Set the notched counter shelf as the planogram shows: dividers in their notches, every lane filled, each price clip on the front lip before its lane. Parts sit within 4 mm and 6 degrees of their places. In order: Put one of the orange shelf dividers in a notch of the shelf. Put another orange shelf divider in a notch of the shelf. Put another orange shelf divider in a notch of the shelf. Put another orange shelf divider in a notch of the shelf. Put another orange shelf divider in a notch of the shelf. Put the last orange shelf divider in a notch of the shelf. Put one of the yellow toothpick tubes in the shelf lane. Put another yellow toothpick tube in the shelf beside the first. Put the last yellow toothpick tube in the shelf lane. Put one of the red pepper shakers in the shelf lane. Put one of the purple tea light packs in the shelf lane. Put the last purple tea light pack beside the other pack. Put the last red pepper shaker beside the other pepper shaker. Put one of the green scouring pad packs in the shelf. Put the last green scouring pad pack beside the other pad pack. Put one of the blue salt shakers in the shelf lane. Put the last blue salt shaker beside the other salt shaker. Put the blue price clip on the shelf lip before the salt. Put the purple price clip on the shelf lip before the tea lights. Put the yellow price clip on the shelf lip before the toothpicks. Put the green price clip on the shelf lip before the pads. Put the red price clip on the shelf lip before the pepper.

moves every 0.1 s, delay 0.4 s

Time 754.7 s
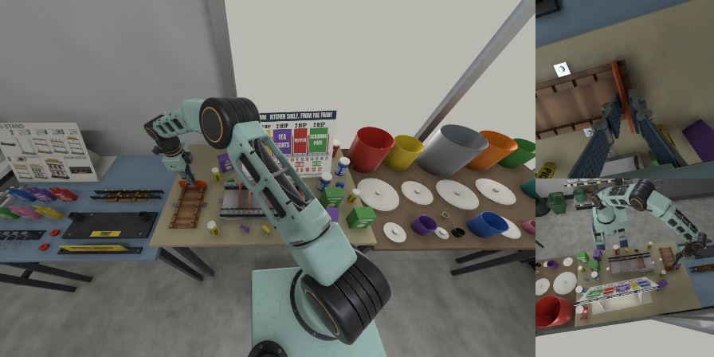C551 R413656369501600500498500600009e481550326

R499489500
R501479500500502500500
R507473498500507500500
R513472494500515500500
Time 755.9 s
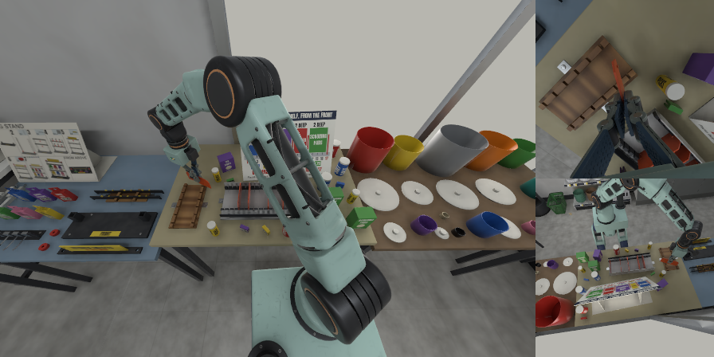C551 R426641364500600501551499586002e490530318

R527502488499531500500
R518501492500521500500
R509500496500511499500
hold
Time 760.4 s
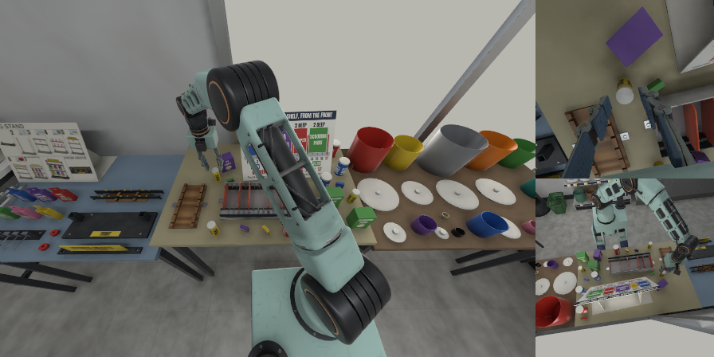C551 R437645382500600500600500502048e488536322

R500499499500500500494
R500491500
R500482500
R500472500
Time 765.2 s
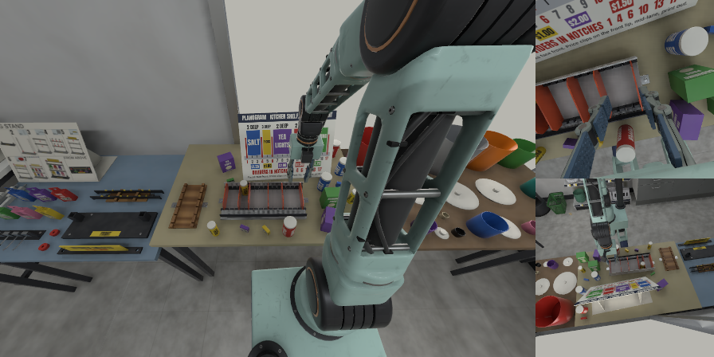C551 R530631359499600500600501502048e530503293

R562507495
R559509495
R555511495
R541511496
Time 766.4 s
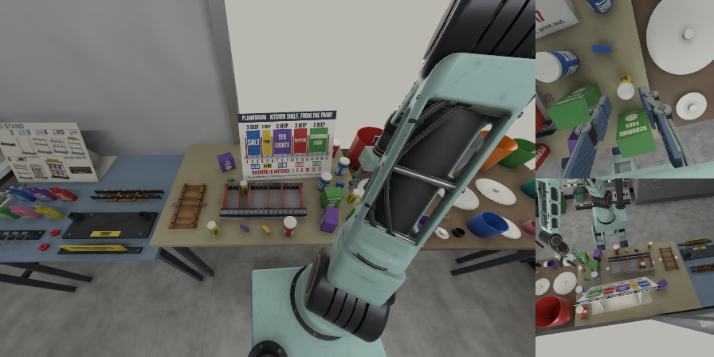C551 R587640355500600500600500502048e551509302

R500516501500500500478
R500509500
hold
hold
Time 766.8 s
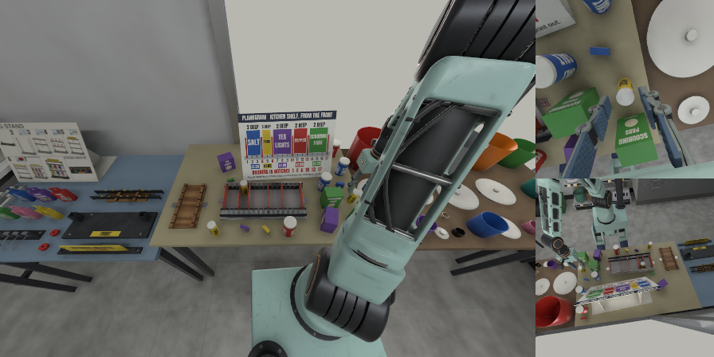C551 R588645356500600500600500502048e552511305

hold
hold
R500498500500500500495
R500489500
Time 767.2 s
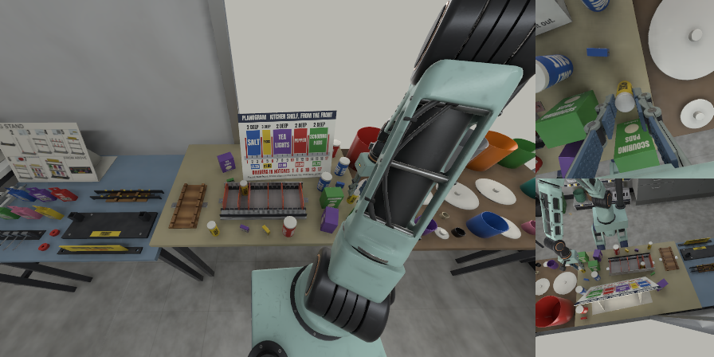C551 R588648356500600500600500502029e554513307

R499476500
R495460500
R488449500
R473449499
R458458499
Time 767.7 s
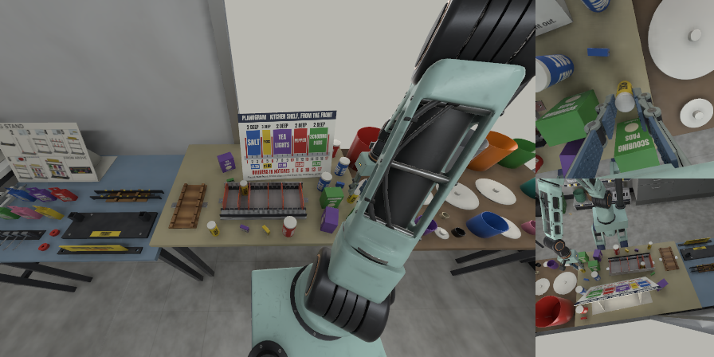C551 R588646356500600500600500502029e553512306

R446471500
R439483500
R437493499
R435499499
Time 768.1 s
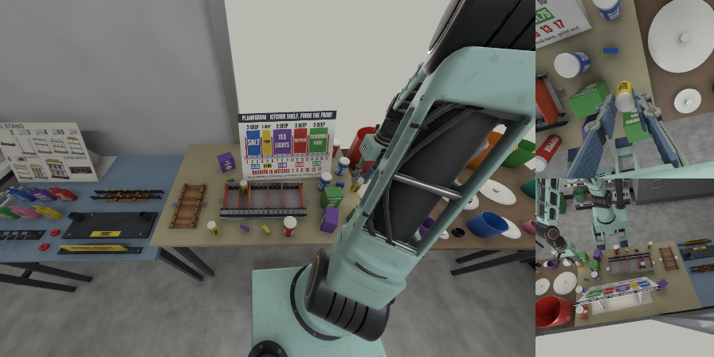C551 R579624356501600501600499502029e542503291

R435503500
R436506500
R436508500
R436509501
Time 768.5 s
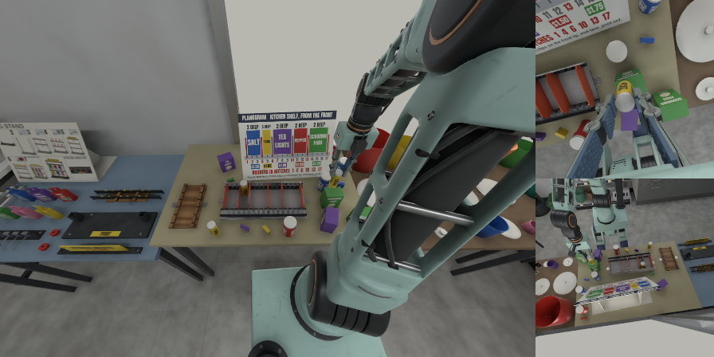C551 R553617355501600500600499502029e535500282

R436511500
R436512500
R437512501
R437512501
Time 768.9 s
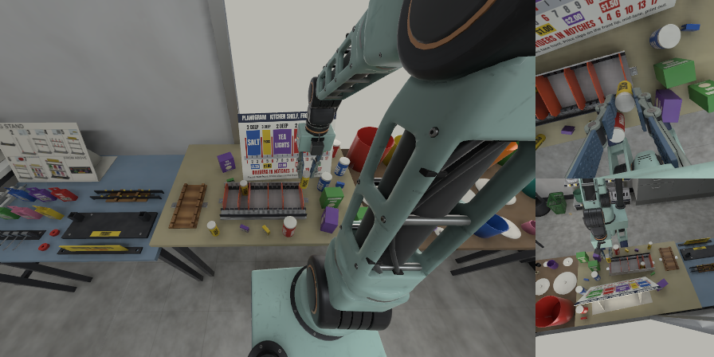C551 R528619355501600500600499502029e531499282

R438511500
R441510500
R455507500501500501500
R470504500
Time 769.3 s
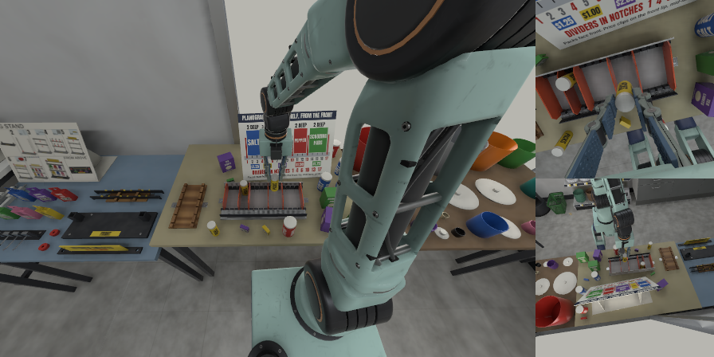C551 R500624354501600499600499502029e525501288

R486501500
hold
hold
R500500500
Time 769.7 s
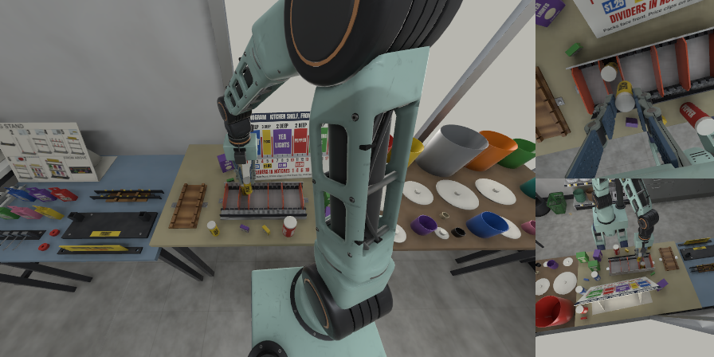C551 R476629353501600500600499502029e516505296

R500502501
R500510502
R501520504499500500500
R501530503
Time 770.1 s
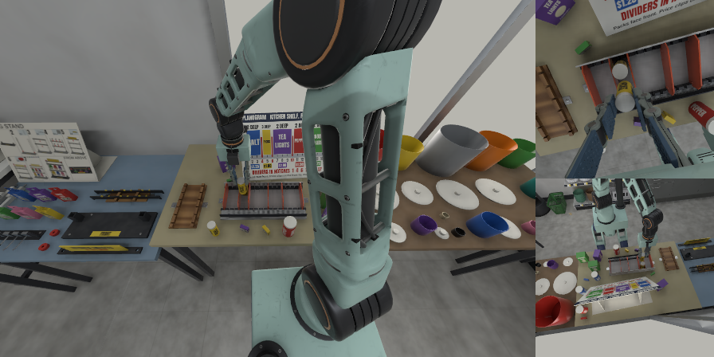C551 R472629353500600500600500502029e515506297

R501533502
R500527500
R500518499
R500508499
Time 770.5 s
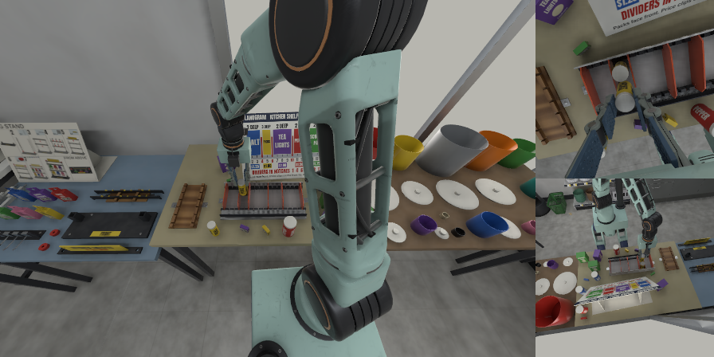C551 R472634354500600499600500502029e513508300

R500502499500500500510
R500502500500500500509
hold
hold
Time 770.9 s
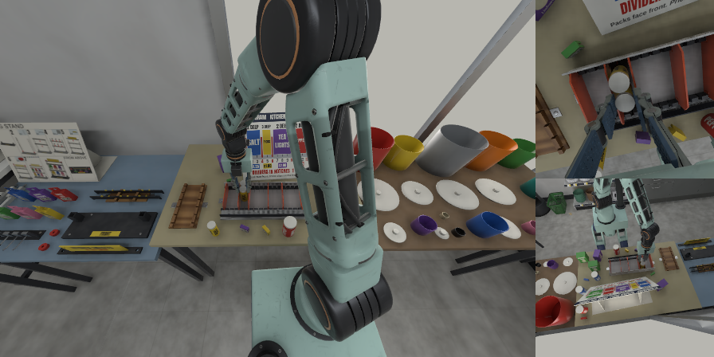C551 R472645354500600499600500502029e510512306

hold
hold
R500490500
R500479499
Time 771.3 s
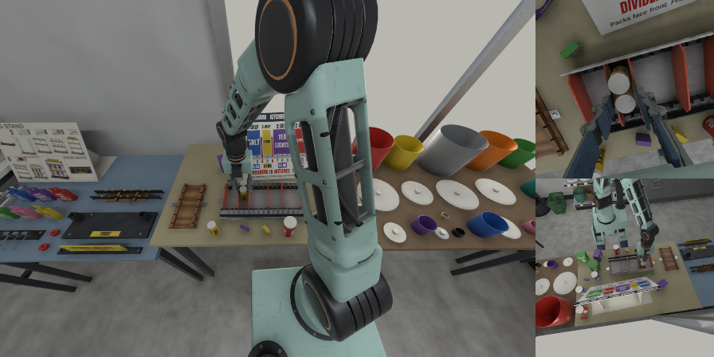C551 R472646354500600499600500502038e510512307

R500474499
R498476496500500500510
R485482479
R471489460
R464499450
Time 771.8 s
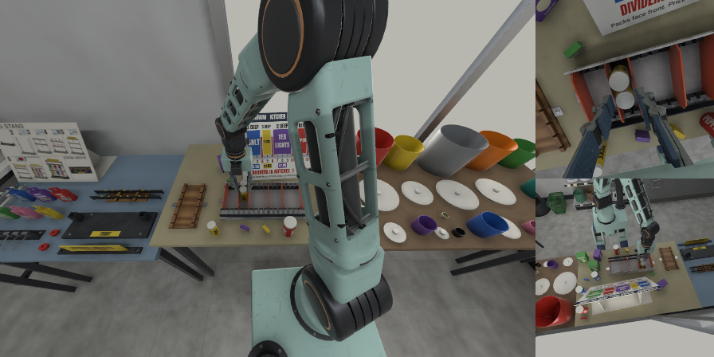C551 R472641354500600499600500502038e511510304

R465508450
R466512453500500500500
R468513456
R475511465500500500500
